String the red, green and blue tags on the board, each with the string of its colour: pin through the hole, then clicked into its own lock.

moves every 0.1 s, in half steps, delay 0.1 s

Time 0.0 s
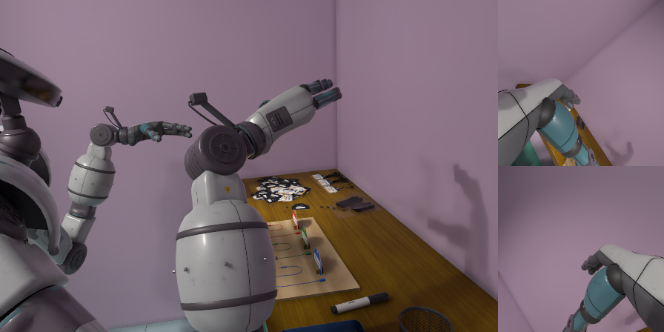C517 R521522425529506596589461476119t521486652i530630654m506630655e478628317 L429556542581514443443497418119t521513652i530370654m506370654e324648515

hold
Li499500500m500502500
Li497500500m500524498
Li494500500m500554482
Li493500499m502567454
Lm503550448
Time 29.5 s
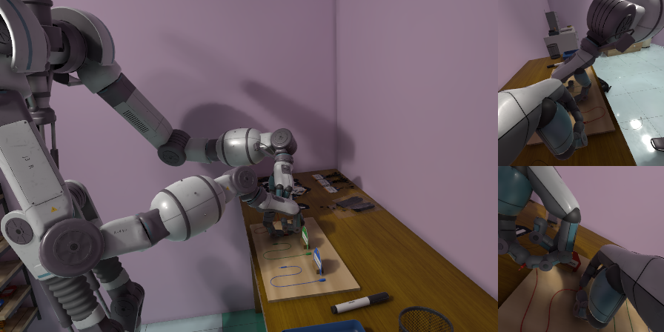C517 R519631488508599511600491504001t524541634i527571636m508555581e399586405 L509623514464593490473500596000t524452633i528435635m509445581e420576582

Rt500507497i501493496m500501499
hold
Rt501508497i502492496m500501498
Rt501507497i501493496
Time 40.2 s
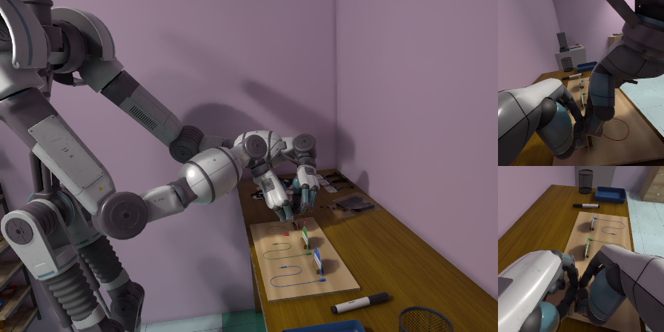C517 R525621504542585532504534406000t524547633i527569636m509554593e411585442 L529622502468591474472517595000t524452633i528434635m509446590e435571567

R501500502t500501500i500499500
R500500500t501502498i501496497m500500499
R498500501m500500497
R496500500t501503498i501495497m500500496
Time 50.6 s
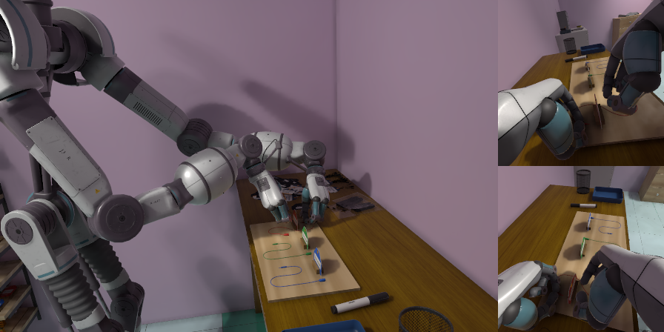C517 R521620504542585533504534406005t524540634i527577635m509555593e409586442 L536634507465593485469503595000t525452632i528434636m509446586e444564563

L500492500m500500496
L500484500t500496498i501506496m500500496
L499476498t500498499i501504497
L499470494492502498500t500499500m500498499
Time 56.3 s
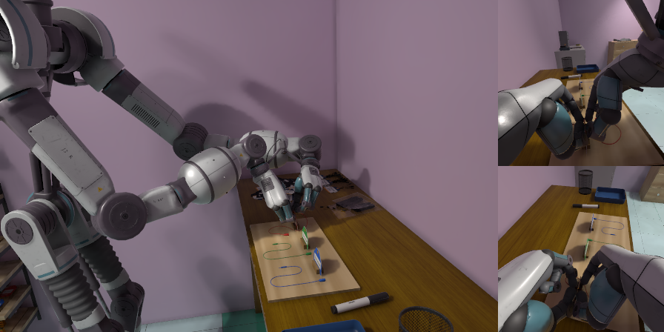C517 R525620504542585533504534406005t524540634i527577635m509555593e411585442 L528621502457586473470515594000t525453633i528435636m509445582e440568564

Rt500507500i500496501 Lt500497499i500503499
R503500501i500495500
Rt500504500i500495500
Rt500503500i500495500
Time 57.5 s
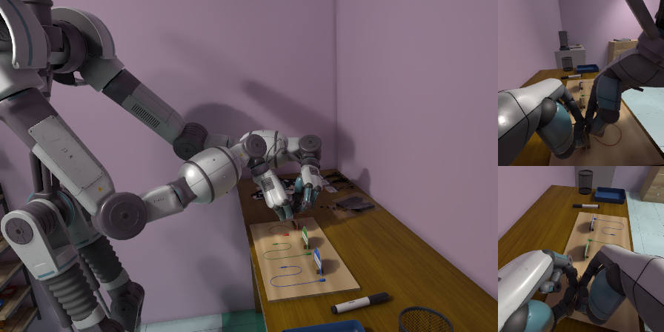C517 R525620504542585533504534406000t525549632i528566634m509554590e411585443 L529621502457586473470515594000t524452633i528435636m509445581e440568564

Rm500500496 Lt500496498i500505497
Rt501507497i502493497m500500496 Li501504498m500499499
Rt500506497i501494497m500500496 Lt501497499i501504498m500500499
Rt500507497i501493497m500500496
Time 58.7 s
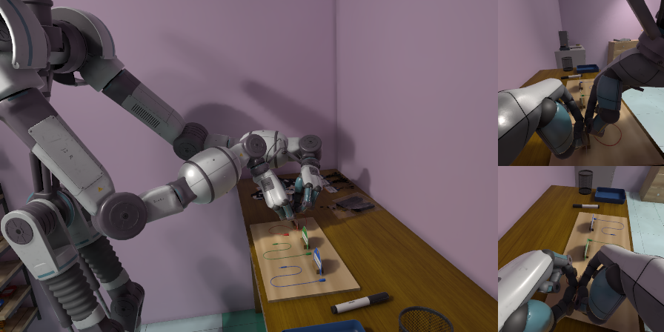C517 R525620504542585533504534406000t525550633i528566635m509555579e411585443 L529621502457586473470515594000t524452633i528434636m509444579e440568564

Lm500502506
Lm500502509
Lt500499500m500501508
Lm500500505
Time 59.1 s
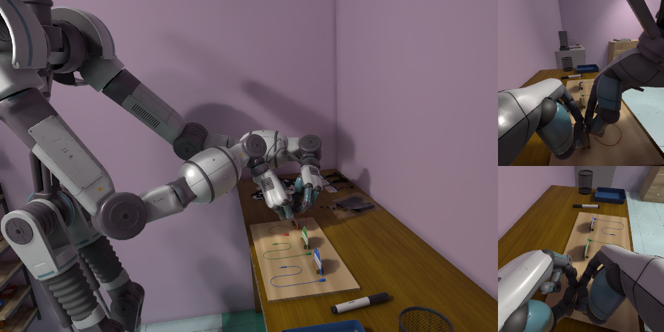C517 R525620504542585533504534406000t525550633i528566635m509555579e411585443 L529621502457586473470515594000t524453633i528435636m509446584e440568564

Lm500500503
R500502500 Lm500500502
R497502499
R496500500
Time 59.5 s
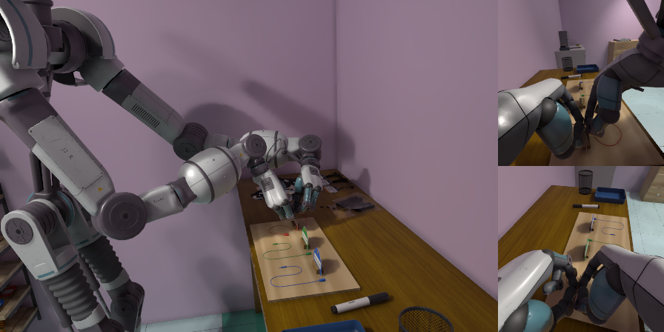C517 R525620504542585533504534406000t525550633i528566635m509555579e411585443 L529621502457586473470515594000t524452633i528435636m509446589e440568564

R493500499t501507497i501494497 Lm500499501
R490500498t500504498i500496498m500501499e497500490 Li500501499
hold
R496498500
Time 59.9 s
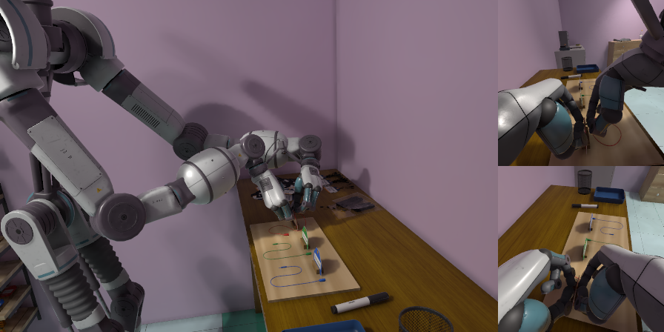C517 R523620504542585532504534406000t525550633i528566635m509556579e410585442 L528621502457586473470515594000t524452633i528435636m509446590e440568564

hold
hold
hold
hold
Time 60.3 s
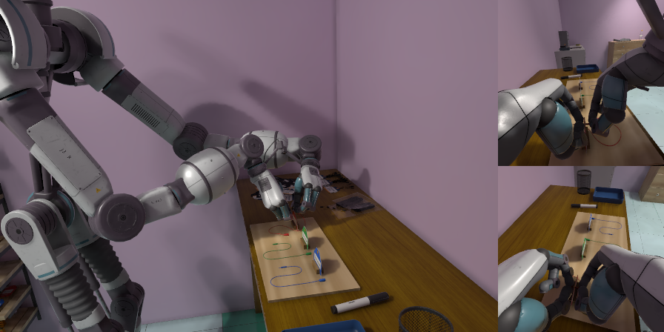C517 R522620504542585533504534406000t524550633i528566635m509556578e410585441 L528621502457586473470515594000t524452633i528435636m509445590e440568564

hold
Lt500500499i500500499
Lt500503500i500496500m499500501
Lt500506500i499491500m499500502
Lt500507501i499490500
Lt500505500m500500502
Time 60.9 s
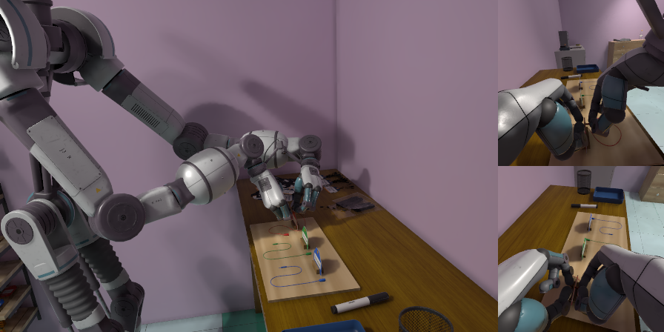C517 R522620504542585533504534406000t524550633i528566635m509556578e410585441 L528621502457586473470515594000t524455633i528431636m508445591e440568564

hold
hold
hold
R497500499 L500498500
R490500498
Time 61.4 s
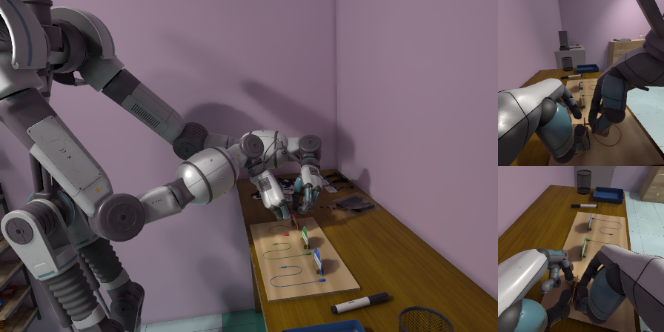C517 R522620504542585533504534406000t524550633i528566635m509556578e410585441 L528621502457586473470515594005t524460633i527424635m508445593e440568564

R481502499497500499500 L500496500
R470506498495498498500 L501490502
R455512497487498498500 L504478503
R440520498478496498500 L505466504
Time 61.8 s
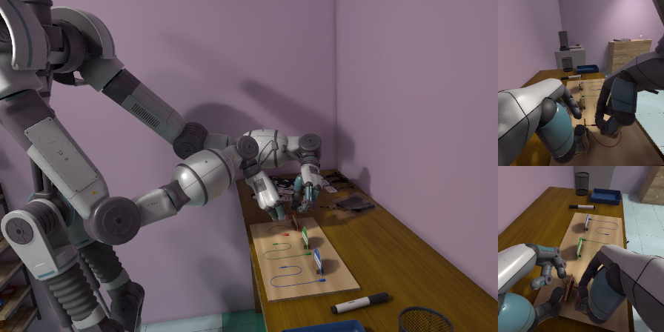C517 R518621503543585530505532405000t524550633i528566635m509556578e407587440 L529620502457586473470515594005t524460633i527424635m508445593e440568564

R429526499470496498500e475512486 L499464514504502498500
R427530498467496497500t501505498i501495497e478510484 L488474533511504494500
R438528499469496496500t501506497i501494496 L478482548518504491500
R462526500474496498500t501507496i501493496 L472486554520506491500
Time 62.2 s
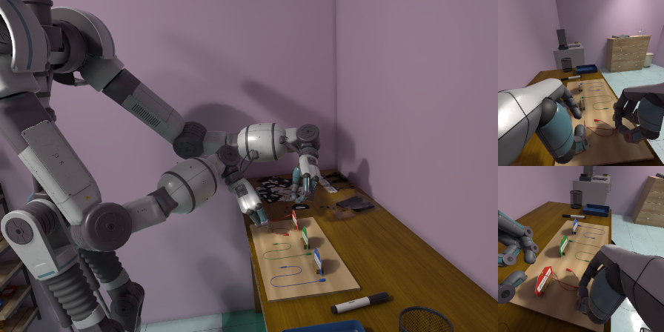C517 R503626501544589513508511401000t524550633i528566635m509556578e401589437 L528614507459589478472511595005t524460633i527424635m508445593e439567568

R485524501484498500500t501508496i502492495 L474490550517506493500
R507518501493500499500 L482494539513504495500
R519512501t501504498i501495498 L488500524508502498500
R519506501i500496498 L494500510
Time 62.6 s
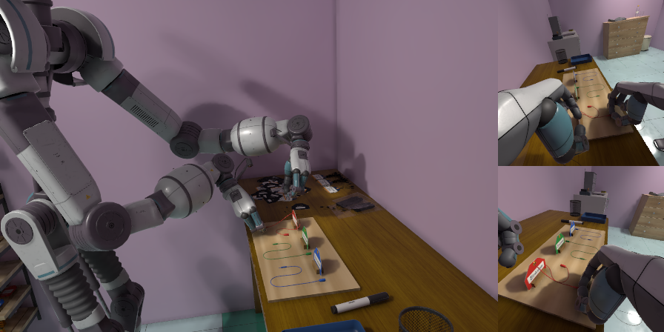C517 R501631501546589504509500400000t525550633i528566635m509556578e400590438 L523612517464593490475501597005t524460633i527424635m508445593e434568578

R512504501
R504502500 L500500500500500500500
Ri501495497
Rt501506497
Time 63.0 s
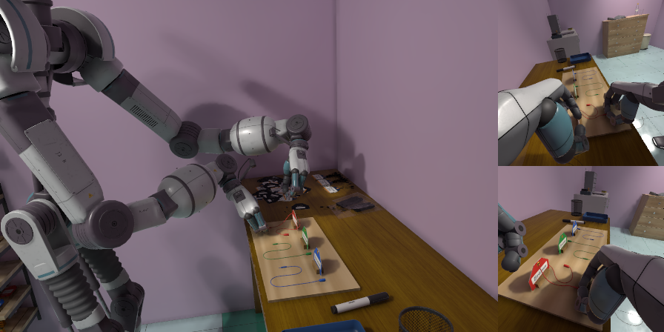C517 R503631501545589505509500400000t525550633i528566635m509556578e402589439 L522612518464593491475500597005t524460633i527424635m508445593e433569579

Rt501507497i502493496
Rt501504498i501496498
Rt500501500i500499500
Rt500499500i500501500
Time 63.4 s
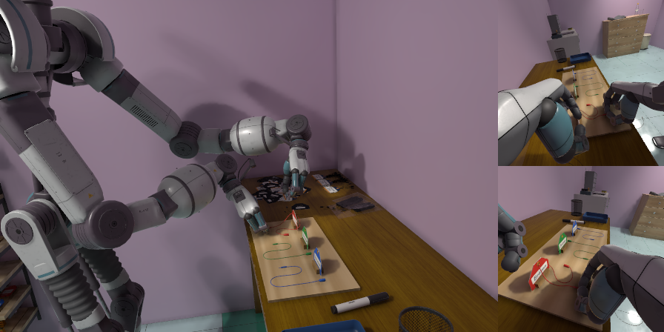C517 R503631501545589505509500400000t525550633i528566635m509556578e402589439 L522612518464593491475500597005t524460633i527424635m508445593e433569579

Ri500501500
Rt500498500i500502500
Rt500497500i499502500
Rt500493501i499505500
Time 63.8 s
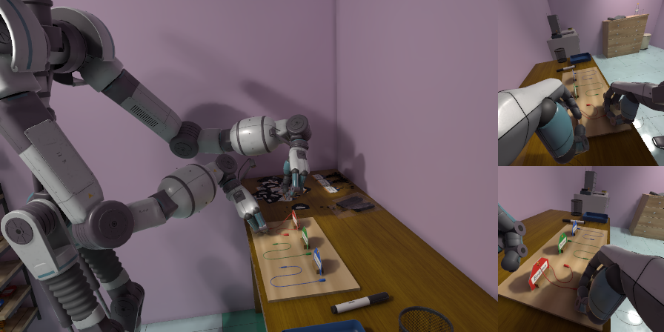C517 R503631501545589505509500400000t525549633i528568635m509556578e401589439 L522612518464593491475500597005t524460633i527424635m508445593e433569579

Rt499488502i498508500m500499506
Rt499486502i499509500m500499507
Rt499487501m500497510
Rm500499509 L500500500
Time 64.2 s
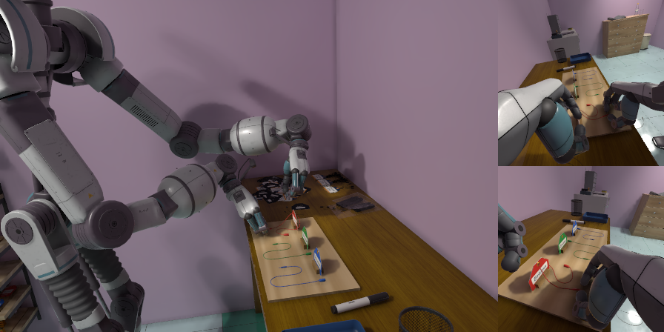C517 R503631501545589505509500400007t525538633i526576635m509555584e402589439 L522612518464593491475500597005t524460633i527424635m508445593e433569579

Rt499494500
Rt499497500m500501504
Rt499499500
R500498500t499501500
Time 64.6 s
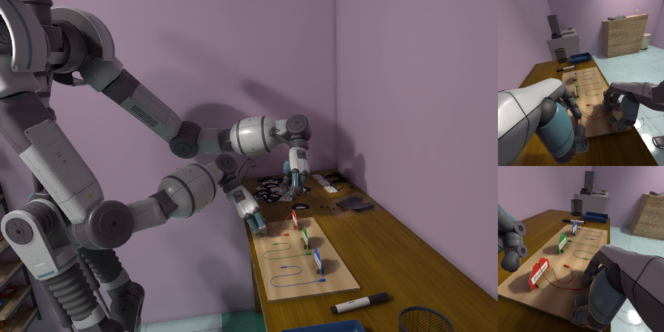C517 R503631501545589505509501400013t524532633i526578635m509554592e402589439 L522612518464593491475500597005t524460633i527424635m508445593e433569579

R498492501t499500500
R501486497t500504500m500500501
R505480493501504497500
R514482484501512493500t501504500e510494502
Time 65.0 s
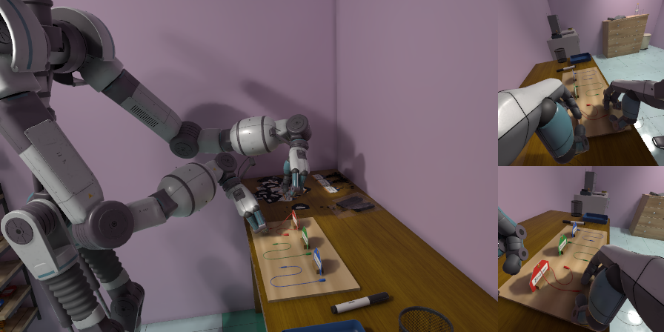C517 R503630501545589505509500400012t524533633i526578635m509555592e402589439 L522612518464593491475500597005t524460633i527424635m508445593e433569579

R525490475501522488500t500501500i500498500e514494509
R537496467501528486500t501504499i501494498m500500497
R539502468503530485500t500501500i500501500m499500500
R538500473502524487500i500502500
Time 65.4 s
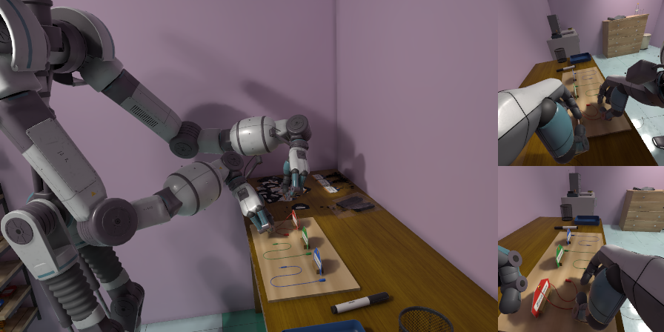C517 R508627496552585499496502400007t524537633i527576635m509555593e404588441 L522612518464593491475500597005t524460633i527424635m508445593e433569579

R527504488m500500501
R516508496t500500501
hold
hold
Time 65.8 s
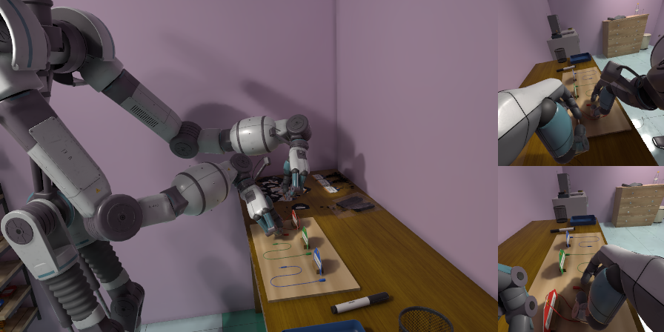C517 R515628493556582494485503401007t525538633i527578635m509555593e406587444 L522612518464593491475500597005t524460633i527424635m508445593e433569579

hold
R500500500
hold
hold
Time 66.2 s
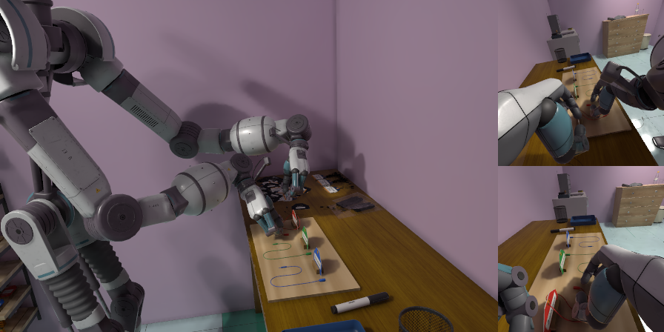C517 R515628493556582494485503401007t525538634i527578635m509555593e406587444 L522612518464593491475500597005t524460633i527424635m508445593e433569579

hold
hold
hold
hold
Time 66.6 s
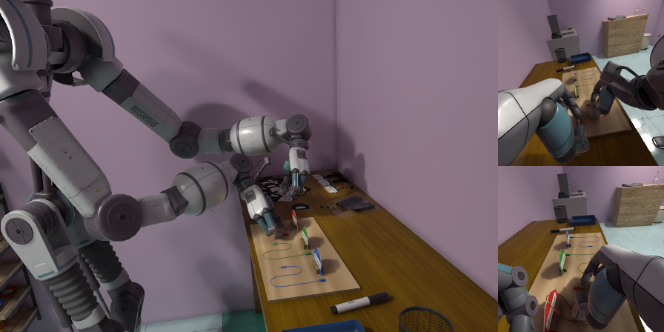C517 R515628493556582494485503401007t525538634i527578635m509555593e406587444 L522612518464593491475500597005t524460633i527424635m508445593e433569579

hold
hold
R506504494
R510506488
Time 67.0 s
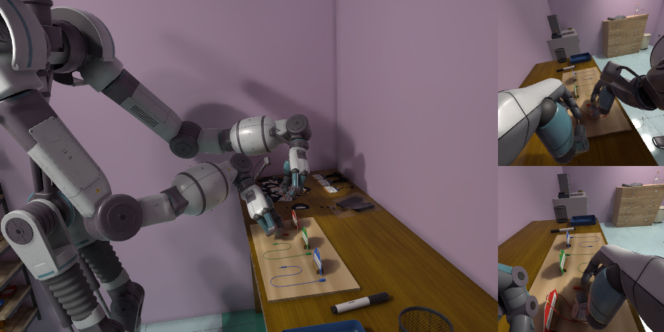C517 R515628493556582494485503401007t525538634i527578635m509555593e406587444 L522612518464593491475500597005t524460633i527424635m508445593e433569579

R512510484
R512514484
R508514489
R503512496
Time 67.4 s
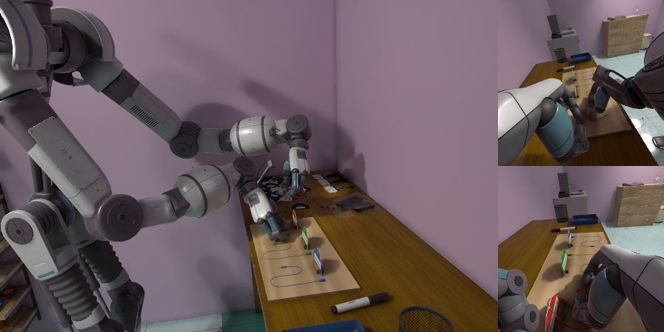C517 R518630489556582494485503401007t525538634i527578635m509555593e407587443 L522612518464593491475500597005t524460633i527424635m508445593e433569579

R500510500
R500510500
R500510500500502500500t499500500i499500501e504498498
hold
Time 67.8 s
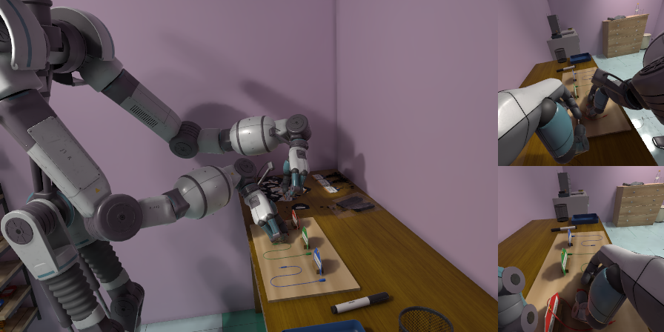C517 R518631489557582494485503401007t525539633i527578635m509555593e407587443 L522612518464593491475500597005t524460633i527424635m508445593e433568579

R500508500500500500500
hold
Rt499501500i500500501
R498506501t499504500i500496501
R498504501
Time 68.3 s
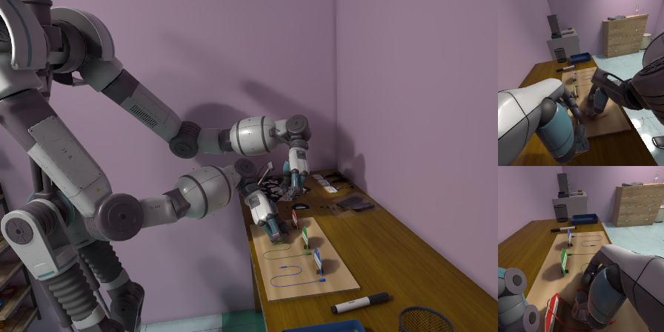C517 R518631489557582494485503401007t525539633i526577635m509554593e408586443 L522612518464593491475500597005t524460633i527424635m508445593e433569579

R499504503t499504500
Rt500503500i501495500
Rt500503500
R500504500i501495500
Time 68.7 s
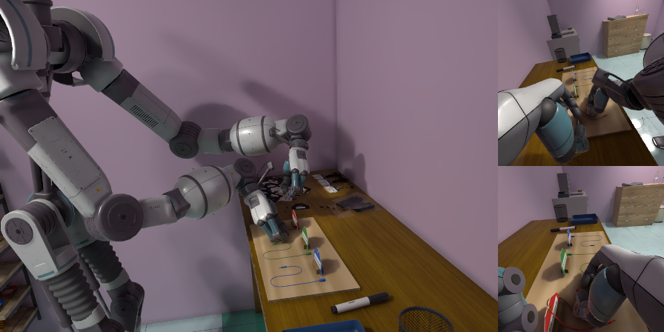C517 R518631489557582494485503401001t524543633i527574635m509554593e407586443 L522612518464593491475500597005t524460633i527424635m508445593e433569579

Rt499503500i500496500
Ri500496500
Rt499503500i500496500
Rt500499500i500501500 L497502499
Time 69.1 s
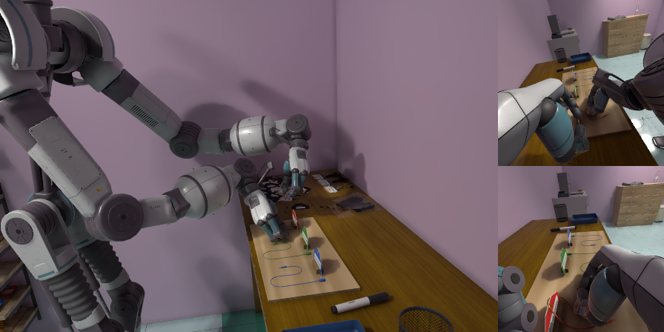C517 R518631490557582494485503401000t525546633i528568635m509554593e407586443 L522612518464593491475500597005t524460633i527424635m508445593e433569579

R497502499t500502499i500498498m500500499 L485506492500494500500
R492502498t500505498i501495497m500500496 L468510483499488503500
R476498497500496500500t500504498i501496498 L447518469497480504500
R458494498500492500500t500505498i501495498m500500496 L435522462496476505500
